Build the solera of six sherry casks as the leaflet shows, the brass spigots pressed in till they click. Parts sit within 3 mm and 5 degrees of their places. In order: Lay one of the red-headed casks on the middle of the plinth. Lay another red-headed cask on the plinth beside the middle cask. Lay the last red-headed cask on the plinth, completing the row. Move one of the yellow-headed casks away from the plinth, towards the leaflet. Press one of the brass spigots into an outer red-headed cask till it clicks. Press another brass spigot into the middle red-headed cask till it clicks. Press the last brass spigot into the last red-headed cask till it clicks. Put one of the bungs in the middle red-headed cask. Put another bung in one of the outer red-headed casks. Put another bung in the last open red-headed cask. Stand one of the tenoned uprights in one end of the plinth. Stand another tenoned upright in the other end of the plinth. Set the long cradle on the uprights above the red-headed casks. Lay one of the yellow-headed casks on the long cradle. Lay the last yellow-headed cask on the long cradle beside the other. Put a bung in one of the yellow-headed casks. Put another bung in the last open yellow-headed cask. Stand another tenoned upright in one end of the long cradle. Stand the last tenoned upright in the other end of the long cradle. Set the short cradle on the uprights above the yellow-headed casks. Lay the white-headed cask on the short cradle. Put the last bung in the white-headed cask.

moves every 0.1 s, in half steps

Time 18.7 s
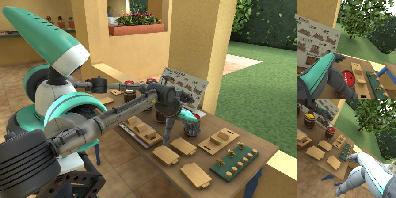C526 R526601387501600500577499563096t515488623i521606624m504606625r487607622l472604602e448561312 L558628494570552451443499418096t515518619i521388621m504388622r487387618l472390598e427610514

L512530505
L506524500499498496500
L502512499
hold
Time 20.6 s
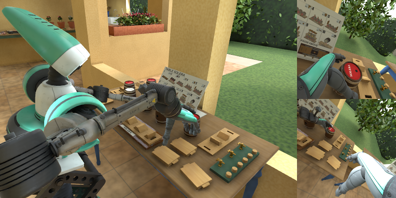C526 R526601387501600500577499563096t515488623i521606624m504606625r487607622l472604602e448561312 L563650493572548450443499418096t515518619i521388621m504388622r487387618l472390598e430620505

L509548492
L509542495
L506532495e513500478
L506522495e511496485
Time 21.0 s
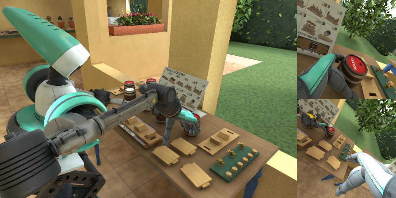C526 R526601387501600500577499563096t515488623i521606624m504606625r487607622l472604602e448561312 L565659492572548450443499418096t515518619i521388621m504388622r487387618l472390598e433622499

L505512496e509494492
Le506496495
L501500502
hold
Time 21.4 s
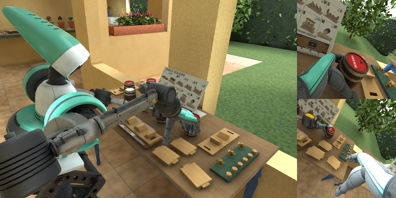C526 R526601387501600500577499563096t515488623i521606624m504606625r487607622l472604602e448561312 L566660491572548450443499418096t515518619i521388621m504388622r487387618l472390598e434621498

hold
L500500500t500499501i500506503m500503502r500502501l500503502
Lt500494504i500511504m500508503r500508503l500507505
Lt500490505i500515504m500512503r500511503l500510507
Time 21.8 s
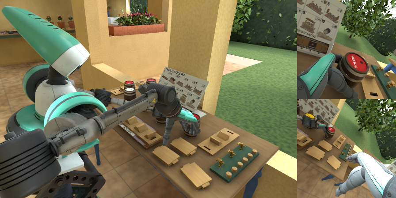C526 R526601387501600500577499563096t515488623i521606624m504606625r487607622l472604602e448561312 L566661491572548450444499417096t515515622i521395624m504393624r487392620l472394601e434621498

Lt500489504i500509502m500512502r500510502l501509505
Lt500489502i500495499m500511501r500509501l501508504
Lt500502499m500512500r500512500l500508503
Lt500498501i500507501m500502500r500506500l499501500
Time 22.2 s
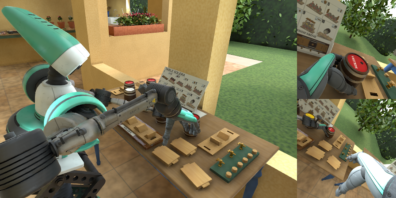C526 R526601387501600500577499563096t515488623i521606624m504606625r487607622l472604602e448561312 L566661491572548450444499417096t515510623i521393624m504403626r487405621l473408608e434621498

Lt500479503i500520503m500506500
Lt502455502i499528502m500506500
Lt502449501m500509500r500503501
Lt502452500i500524500m500516499r500509501l500497499
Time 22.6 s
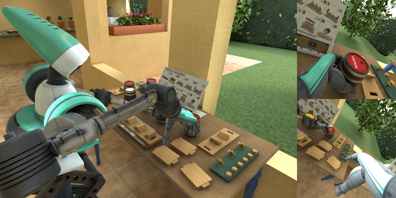C526 R526601387501600501577499563096t515488623i521606624m504606625r487607622l472604602e448561312 L566661491572548450443499418088t515504625i520402625m504402625r487404621l473409608e434621498

Li500526500m500518499l499500500
hold
Ll500501501
hold
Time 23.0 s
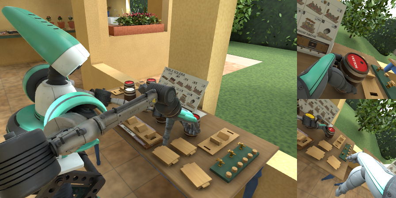C526 R526601387501600500577499563096t515488623i521606624m504606625r487607622l472604602e448561312 L566661491572548450444499417089t516506625i521402625m504402625r487405622l472408608e434621498

hold
L500496500
L500490500
L500480500e499490517
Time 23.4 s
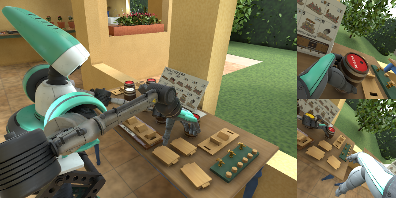C526 R526601387501600500577499563096t515488623i521606624m504606625r487607622l472604602e448561312 L566660491572548450444499417089t516505625i520402625m503402625r487405622l473410609e434621498

L500470500t500454499m501517499r501508500e498486520
L498462501e497484521
L499456498e496482520
L497460500
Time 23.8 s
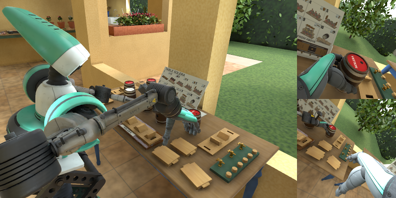C526 R526601387501600501577499563096t515488623i521606624m504606625r487607622l472604602e448561312 L566652491572548450444499417088t515505625i521403625m504402625r487405621l473410609e434617502

L497472500t500454499r501509501
L500482500
L500490500
hold
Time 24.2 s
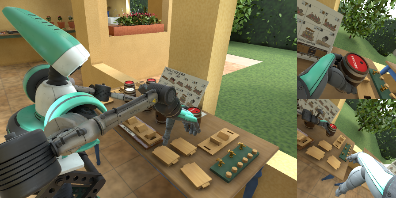C526 R526601387501600500577499563096t515488623i521606624m504606625r487607622l472604602e448561312 L566649491572548450444499418089t515506625i521402625m504402625r487405622l473410609e433616504

hold
hold
L493484501501502502500
L484466503502504506500
L470438505508510509500
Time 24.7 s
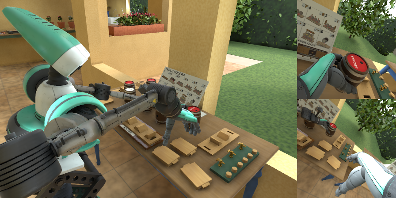C526 R527601387501600500577499563096t515488623i521606624m504606625r487607622l472604602e448561312 L564647492571549449443498418089t515506625i521402625m504402625r487405622l473410609e432614507

R497498500 L455420506512514511500e471440564
L444412508518518511500e462428569
L436416508523522512500e456426566
L431426509525526511500e453430559
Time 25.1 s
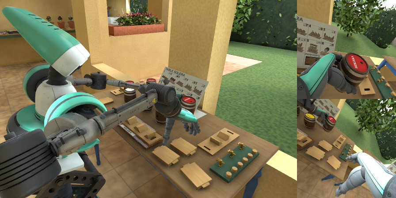C526 R526601387501600501577499563096t515488623i521606624m504606625r487607622l472604602e448561312 L553631493561561449434503425089t515506625i521402625m504402625r487405622l473410609e425601520

L431436509526528509500e449436548
L433446507528528508500e450444540
L434456506526530506500e450452534
L437468506528530505500
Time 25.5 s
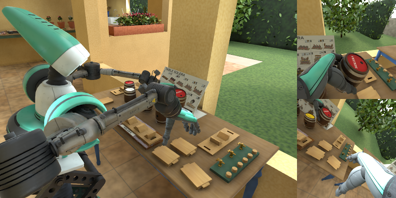C526 R526601387501600501577499563096t515488623i521606624m504606625r487607622l472604602e448561312 L539621495547573451420512441089t515506625i521402625m504402625r487405622l473410609e415590529

L441470508528530502500
L443476507527528501500
L443480507527528501500
L444486505528528499500t499455500r501508500
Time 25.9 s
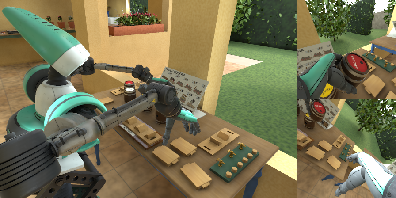C526 R526601387501600501577499563096t515488623i521606624m504606625r487607622l472604602e448561312 L527616497538583458410521461089t515506625i521402625m504402625r487405622l473410609e405585534

L449488504527528498500
L450492503527528498500
L450494503529528497500
L450498503529528497500
